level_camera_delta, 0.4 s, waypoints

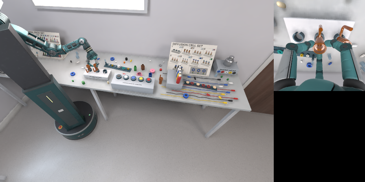R -442 850 1010, -1 100 0, -78 -1 62, 33, tips 0 -24 151, 22 13 151, -21 12 152. Base. Camera 986, -3 79 62, 100 3 0

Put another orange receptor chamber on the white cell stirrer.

R500510500500500498486t500515493i478487488m523489488 B500500500
